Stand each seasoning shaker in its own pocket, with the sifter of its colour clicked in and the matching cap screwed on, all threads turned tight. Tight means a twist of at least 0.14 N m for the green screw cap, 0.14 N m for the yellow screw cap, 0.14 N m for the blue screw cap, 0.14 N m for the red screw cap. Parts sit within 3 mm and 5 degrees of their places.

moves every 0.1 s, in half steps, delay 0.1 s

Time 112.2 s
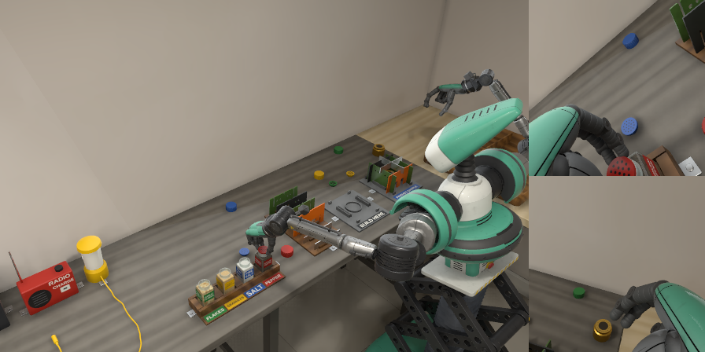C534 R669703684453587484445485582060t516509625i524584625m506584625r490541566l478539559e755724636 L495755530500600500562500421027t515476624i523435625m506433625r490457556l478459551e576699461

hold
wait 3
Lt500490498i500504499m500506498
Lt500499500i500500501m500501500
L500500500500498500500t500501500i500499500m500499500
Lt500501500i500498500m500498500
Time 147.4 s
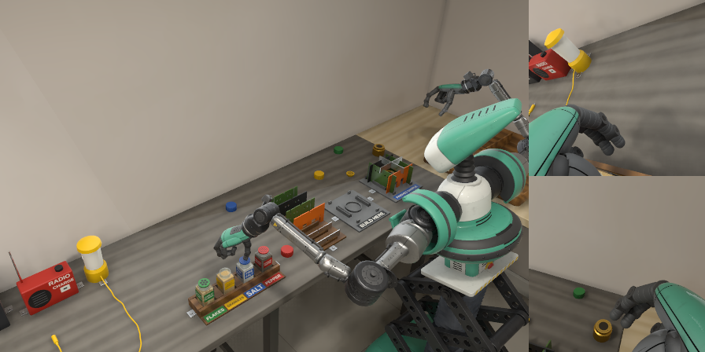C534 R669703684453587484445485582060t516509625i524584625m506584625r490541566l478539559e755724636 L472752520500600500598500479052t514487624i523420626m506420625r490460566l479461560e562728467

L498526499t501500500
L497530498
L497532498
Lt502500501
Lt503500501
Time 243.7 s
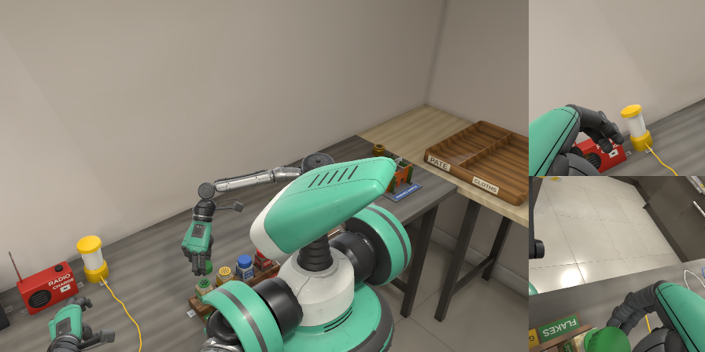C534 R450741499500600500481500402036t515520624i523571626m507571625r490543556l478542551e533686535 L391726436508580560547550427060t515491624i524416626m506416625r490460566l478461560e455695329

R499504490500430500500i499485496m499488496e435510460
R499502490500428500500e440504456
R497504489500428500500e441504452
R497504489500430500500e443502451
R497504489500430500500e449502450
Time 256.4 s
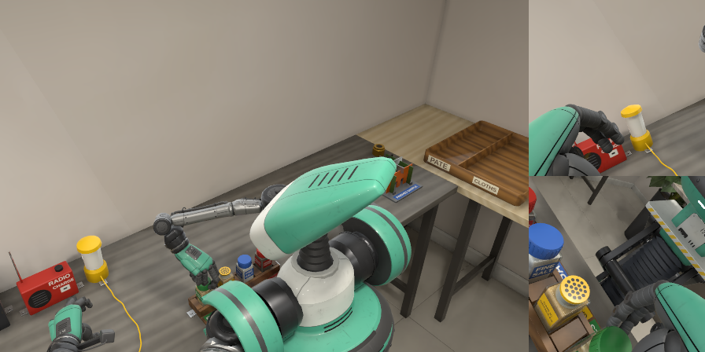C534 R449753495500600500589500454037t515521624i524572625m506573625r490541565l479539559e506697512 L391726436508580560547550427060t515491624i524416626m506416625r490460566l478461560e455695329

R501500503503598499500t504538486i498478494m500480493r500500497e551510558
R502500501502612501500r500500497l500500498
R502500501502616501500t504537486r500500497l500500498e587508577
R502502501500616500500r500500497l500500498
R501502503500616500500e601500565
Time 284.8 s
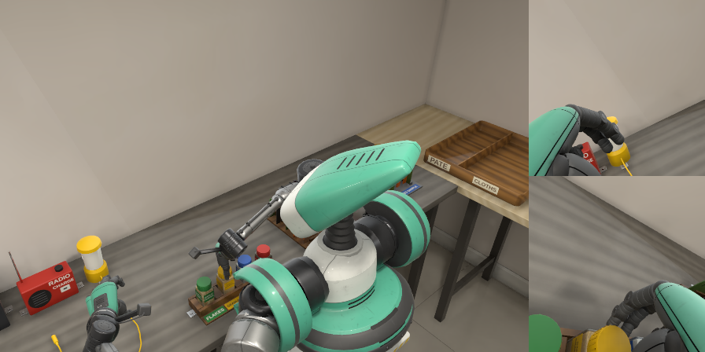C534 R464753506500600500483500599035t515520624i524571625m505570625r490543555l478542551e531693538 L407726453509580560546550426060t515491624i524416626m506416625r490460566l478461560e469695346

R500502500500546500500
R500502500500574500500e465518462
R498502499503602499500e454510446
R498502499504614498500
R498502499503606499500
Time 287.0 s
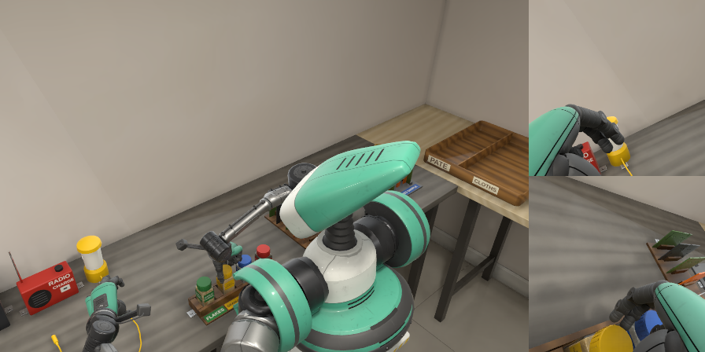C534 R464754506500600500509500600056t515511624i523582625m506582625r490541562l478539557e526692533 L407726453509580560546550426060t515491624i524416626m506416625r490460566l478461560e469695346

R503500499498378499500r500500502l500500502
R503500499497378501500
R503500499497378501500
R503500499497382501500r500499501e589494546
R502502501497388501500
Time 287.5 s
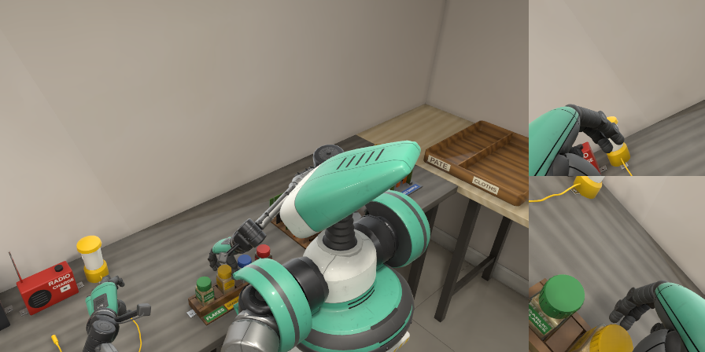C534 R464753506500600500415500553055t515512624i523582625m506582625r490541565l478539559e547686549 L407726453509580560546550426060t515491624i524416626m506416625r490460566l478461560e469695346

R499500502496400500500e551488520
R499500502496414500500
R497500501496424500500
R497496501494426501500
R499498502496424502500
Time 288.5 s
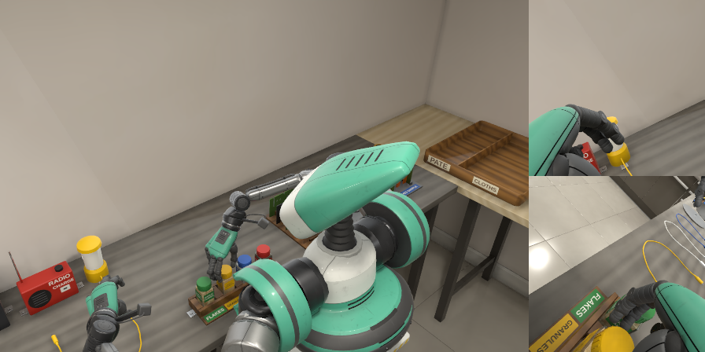C534 R464754506501600500448500415055t515512624i523582625m506582625r490540566l478539559e554697552 L407726453509580560546550426060t515491624i524416626m506416625r490460566l478461560e470696346

R497496501499376502500e399506435
R499500502497376501500
R499498502500376500500e400488417
R499500502500376500500
R499498502502390501500e433480426
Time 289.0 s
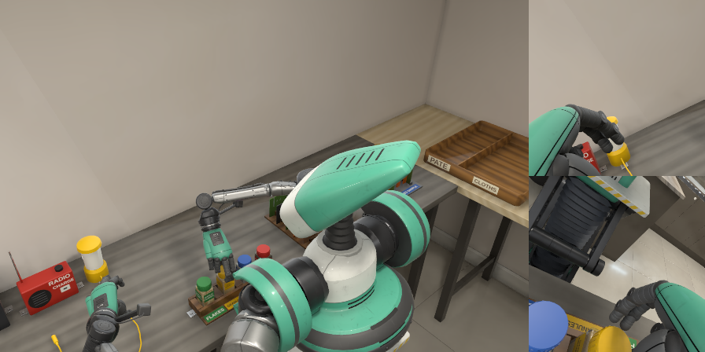C534 R464754506500600499560499420055t515512624i523582625m506582625r490540566l478539559e526699532 L407726453509580560546550426060t515491624i524416626m506416625r490460566l478461560e469695346

R499498502503434499500
hold
hold
hold
hold
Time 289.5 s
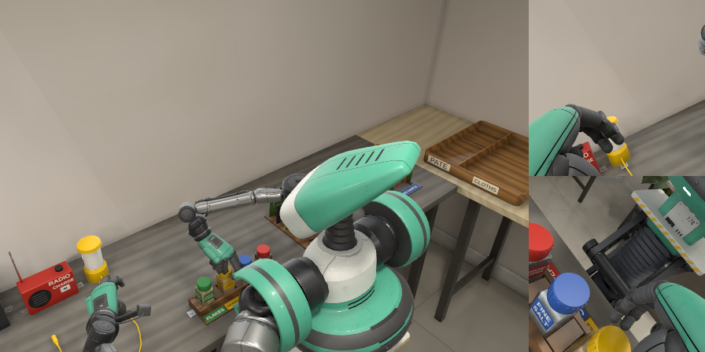C534 R464753506500600499586499449055t515512624i523582625m506582625r490540566l478539559e521698526 L407726453509580560546550426060t515491624i524416626m506416625r490460566l478461560e469695346

Rt500501500i500499500m500499500
R500498500t500505500i500495500m500495500
hold
Rt500505500i500495500m500495500
Rt500504500i500495500m500495500
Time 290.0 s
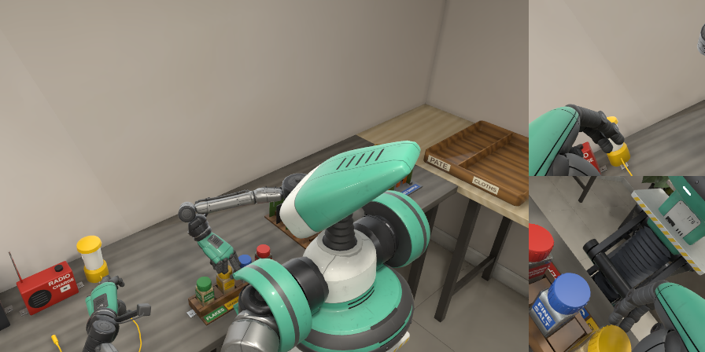C534 R464753506500600500586500449047t515515624i523578625m506578625r490540566l478539559e521697526 L407726453509580560546550426060t515491624i524416626m506416625r490460566l478461560e469695346

Rt500504500i500495500m500495500
Rt500504500i500495500m500495500
R500500500500504500500t500505499i500497499m500497499
R499500502500520500500t501520496i499491498m500491497r500501498l501500498
R499500502500540500500t503534489i498484496m499484494r500500497
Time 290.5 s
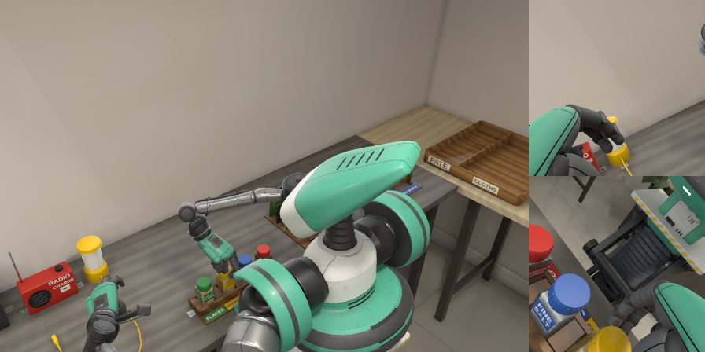C534 R464753506500600500586500448039t515519624i524573625m506573626r490540566l478539559e521697526 L407726453509580560546550426060t515491624i524416626m506416625r490460566l478461560e469695346

R500500500502572501500t504538486i498482495m499481493l501501497
R502500501502598501500t504538486i498480495m499479493r500500497e563510569
R502500501500612500500i498479494m500479492r500500497l500500498
R502500501500614500500r500500497l500500498e592506576
R503502499501616498500r500500497l500500498
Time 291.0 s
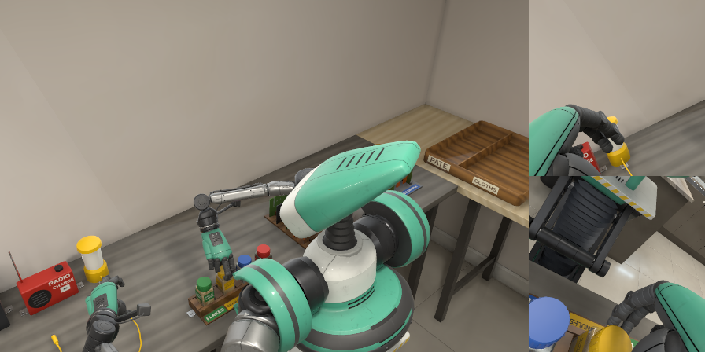C534 R464753507500600500526500403036t515522624i524572625m506573625r491540561l479540555e537700542 L407726453509580560546550426060t515491624i524416626m506416625r490460566l478461560e469695346

R501502498501616498500e597486560
R501502498502614501500r500501497l500501498
R500502500502610501500e574454536
R500504500502600501500e550434522
R502504501502586501500r499501499l500501498
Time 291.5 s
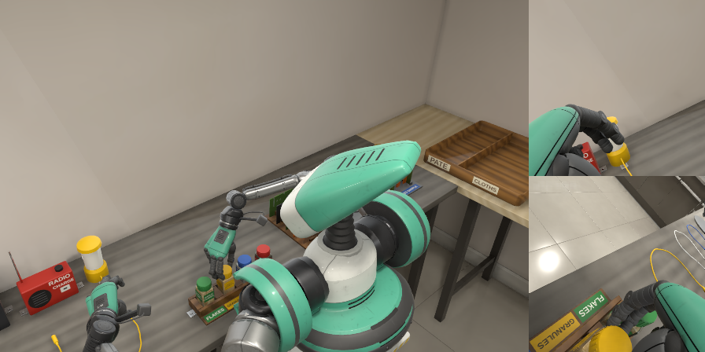C534 R464753507500600500433500426036t515521624i524571625m507572625r491541557l479541552e557691553 L407726453509580560546550426060t515491624i524416626m506416625r490460566l478461560e469695346

R502504501501578498500e513446501
R502504501501576498500e509484501
R502504501501578498500t505538485i498481495r500501499e503514502
R502504501503580499500
R499504502503592499500
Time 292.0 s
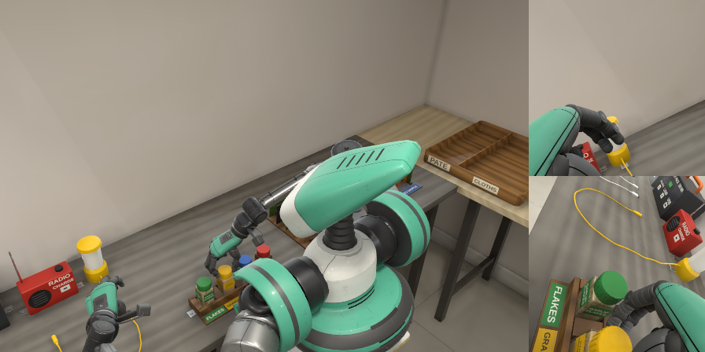C534 R464753506500600499401500486036t515521624i524571625m507572625r490542556l478542551e559687553 L407726453509580560546550426060t515491624i524416626m506416625r490460566l478461560e469695346

R499504502503606499500
R499502502503614499500e424512467
R499502502504614498500
R499502502504590498500
R500502500502560497500e449508469
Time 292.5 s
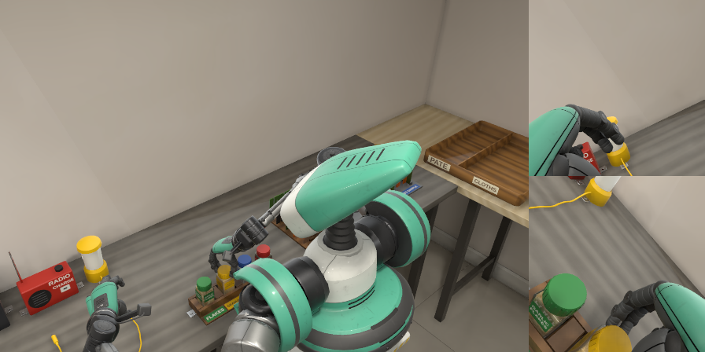C534 R464753506499600499423500563036t516521624i525571625m507572625r490542556l478542551e546689548 L407726453509580560546550426060t515491624i524416626m506416625r490460566l478461560e469695346

R502502501502544497500
R502502501501540498500
R500502500501538498500
R499500502501538498500
R499500502501538498500
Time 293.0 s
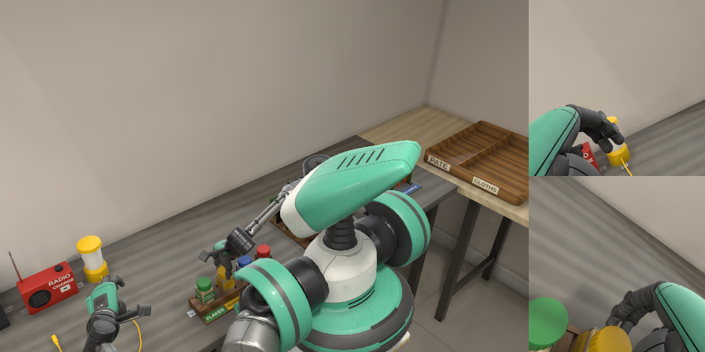C534 R464753506499600500457500590036t516521624i525571625m507572625r490542556l478542551e536692542 L407726453509580560546550426060t515491624i524416626m506416625r490460566l478461560e469695346

R500502500501538498500e473506476
R500502500501538498500e473496476
R500500500501538498500
R499500502501538498500
R499500502500536500500
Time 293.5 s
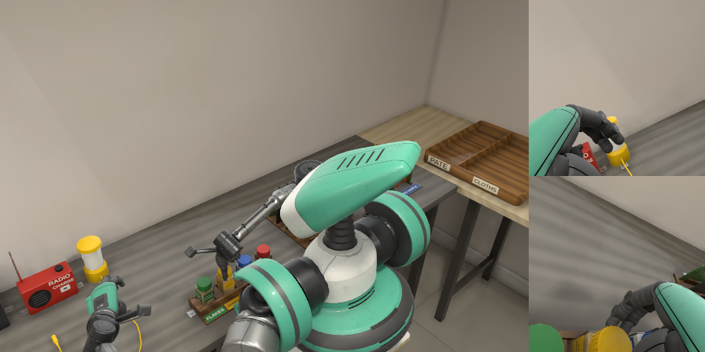C534 R464754506500600500493500600035t515521624i525571625m507572625r490542556l478542551e528694535 L407726453509580560546550426060t515491624i524416626m506416625r490460566l478461560e469695346

R500500500500524500500t507539485m499480493r500501500
hold
hold
hold
R499500502500512500500
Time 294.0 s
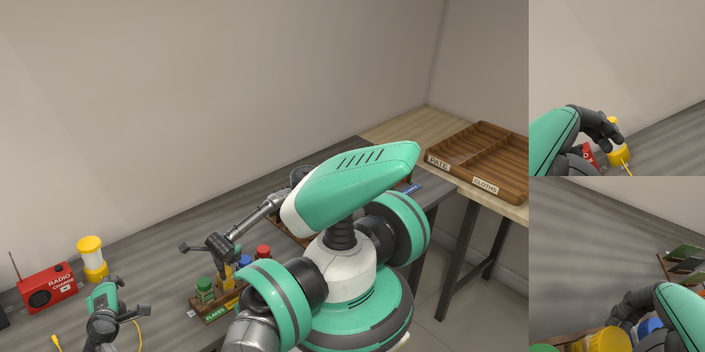C534 R463754506500600500507500600035t514521624i525571625m507573625r490543556l478542551e527695534 L407726453509580560546550426060t515491624i524416626m506416625r490460566l478461560e469695346

R499500502500524500500t509539485i496481494
R499500502500530500500e486504484
R499500502500530500500
R501500503500530500500
R500500500500532500500
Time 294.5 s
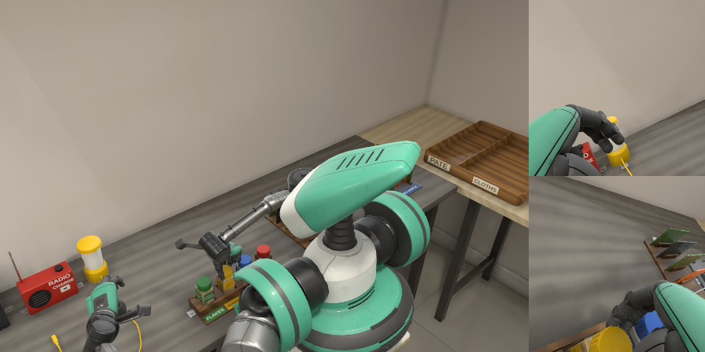C534 R463754506500600500527500596035t513521624i524571625m507573625r490543556l478542551e524697531 L407726453509580560546550426060t515491624i524416626m506416625r490460566l478461560e469695346

R500500500501532498500t511539485
R501500503501530498500
R501500503500530500500
R501500503500530500500
R501498503500524500500t515539484i497482495m498479492
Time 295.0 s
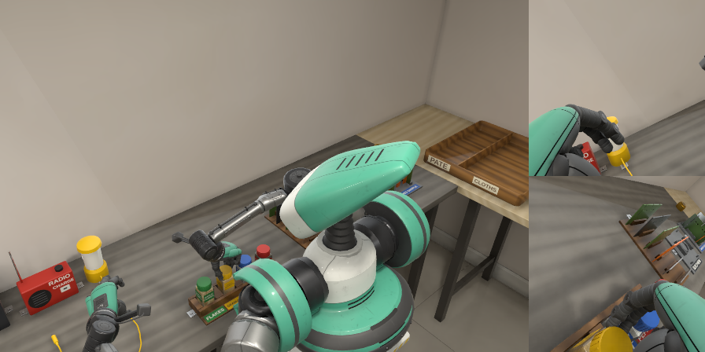C534 R463754507500600500551500586035t510521624i524570625m508573625r490543556l478542551e521693527 L407726453509580560546550426060t515491624i524416626m506416625r490460566l478461560e469695346

R502500501500494500500t518539484e502502504
hold
hold
hold
Rt517540484m498479492
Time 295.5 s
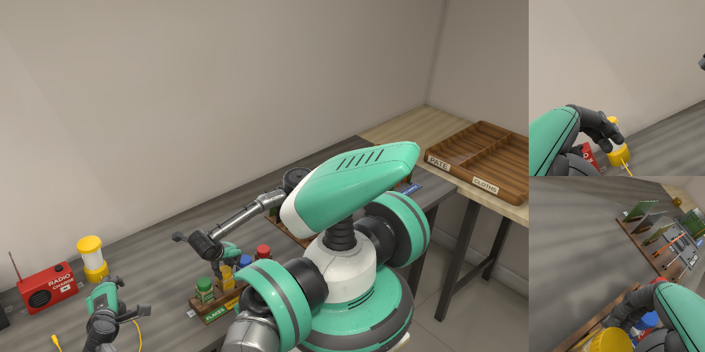C534 R463754507500600500549500587035t512521624i525570625m507573625r490543556l478542551e521693527 L407726453509580560546550426060t515491624i524416626m506416625r490460566l478461560e470696346

Rt512527492i497488497m498486495
R502500501500502500500t503507499i499497499m500496499
Rt500499500i500501500m501501500
Rt500499500i500502500m501502500
Rt501499500i500502500m500502500
Rt501499500i500503500m500502500
R500496500t502494500i500506500m500506500r500499502l500499501
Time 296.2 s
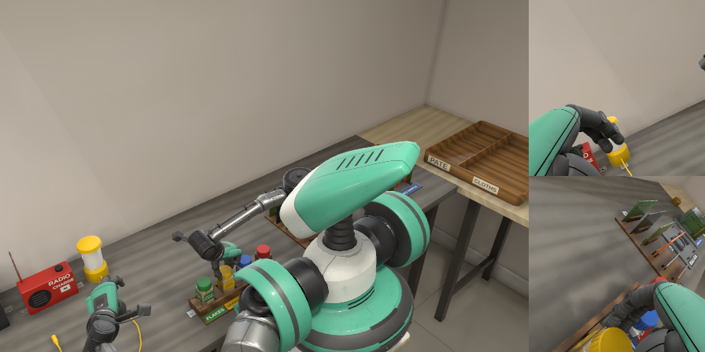C534 R463754507500600500550500587041t511517624i525573625m507575625r490543556l478542551e521693527 L407726453509580560546550426060t515491624i524416626m506416625r490460566l478461560e470695346

R500488500t503489500i499512500m499511500r500500504l501497503
R504476505498498503500t503491500m499509500r500499504l500499504e508478510
R515464514492496509500t502496500m499504500r500497504l500499503e528472534
R528458531484492518500t501500500r500497504l500499505e557462563
R545460553477486530500r500498504e601456595
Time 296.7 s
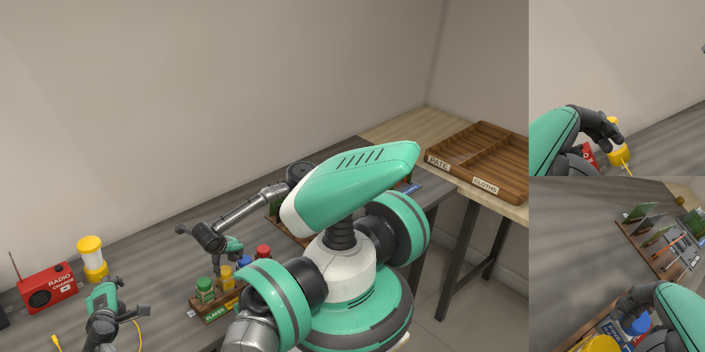C534 R465748508496600497548505587062t514508624i524584625m506585625r490540561l478540555e524690530 L407726453509580560546550426060t515491624i524416626m506416625r490460566l478461560e469695346

R560464574471480539500r500500502l501500504e642466609
R566470590470478545500t500501500r500500502
R566478602474476545500
R564482610484476544500r500501501
R562484613495478542500r500501501
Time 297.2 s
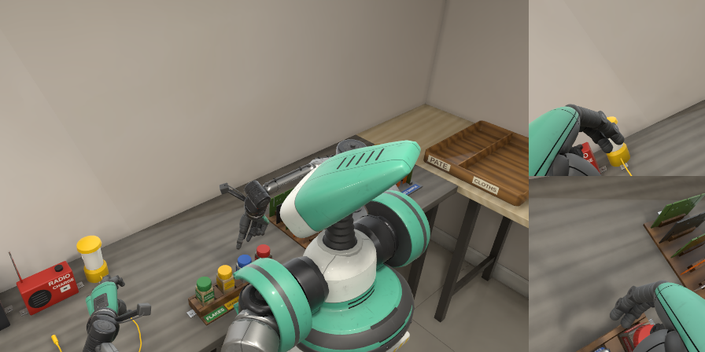C534 R480740532461587470519539590061t515509624i524584625m506585625r490540565l479539560e572687556 L407726453509580560546550426060t515491624i524416626m506416625r490460566l478461560e469695346

R563484612506482536500
R569484606514482530500
R576482598522482525500
R586482586526482518500
R597482571528482515500
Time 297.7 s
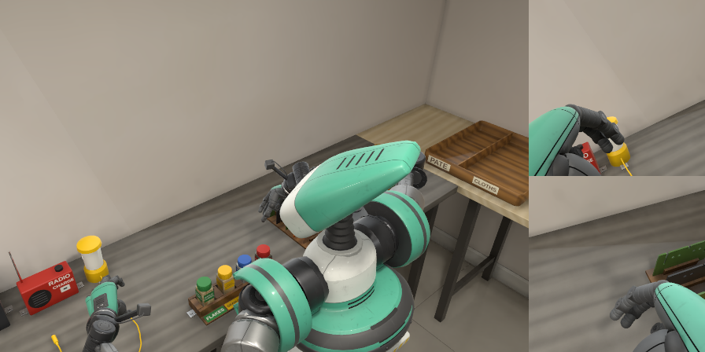C534 R499735558445579473493527596060t515509624i524584625m506585625r490540566l479539560e613692550 L407726453509580560546550426060t515491624i524416626m506416625r490460566l478461560e469695346

R608482557529482511500
R615482543526480507500
R619482531525480506500
R621484525523480505500e596504378
R623484522521480504500
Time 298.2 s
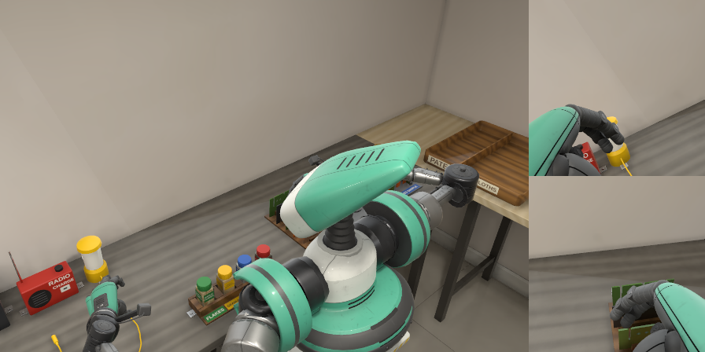C534 R525731568443580482477505597060t515509624i524584625m506585625r490540566l479539560e638692530 L407726453509580560546550426060t515491624i524416626m506416625r490460566l478461560e469695346

R622482523514476504500
R619484529507474504500e537510405
R607484536497474505500e517522445
R590486537491474506500
R564488530488476504500
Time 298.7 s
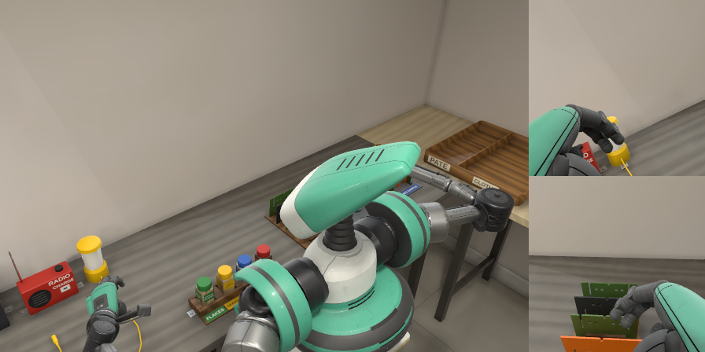C534 R557726576444579475456498590060t515509624i524584625m506585625r490540566l479539560e651696503 L407726453509580560546550426060t515491624i524416626m506416625r490460566l478461560e469695346

R539494521489482503500
R517496510
hold
hold
hold
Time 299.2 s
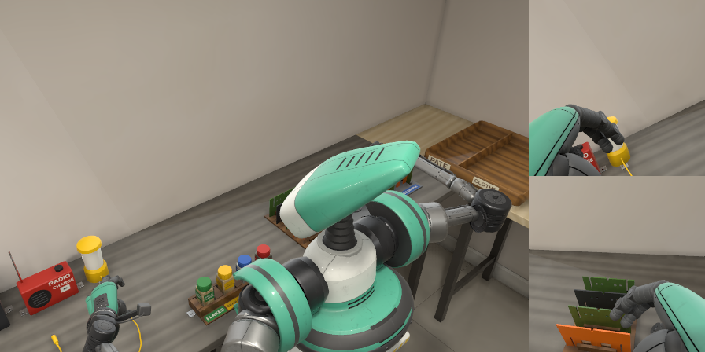C534 R563725578445577467449501586060t515509624i524584625m506585625r490540566l479539560e651697505 L407726453509580560546550426060t515491624i524416626m506416625r490460566l478461560e469695346

hold
hold
hold
hold
hold
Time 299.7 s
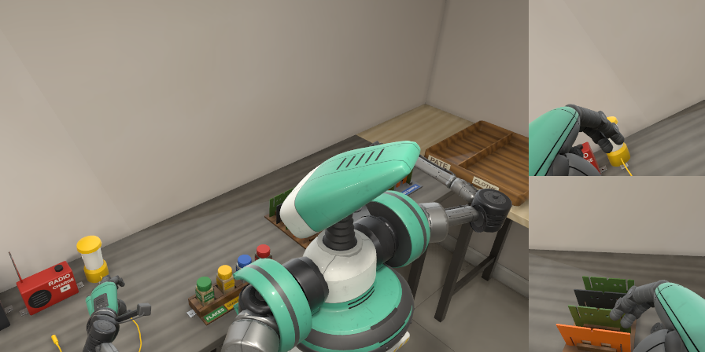C534 R563725578445577467449501586060t515509624i524584625m506585625r490540566l479539560e651697505 L407726453509580560546550426060t515491624i524416626m506416625r490460566l478461560e469695346

hold
hold
hold
hold
hold
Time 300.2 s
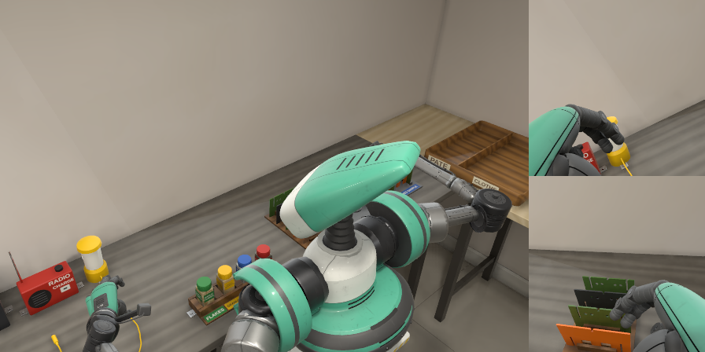C534 R563725578445577467449501586060t515509624i524584625m506585625r490540566l479539560e651697505 L407726453509580560546550426060t515491624i524416626m506416625r490460566l478461560e469695346

done
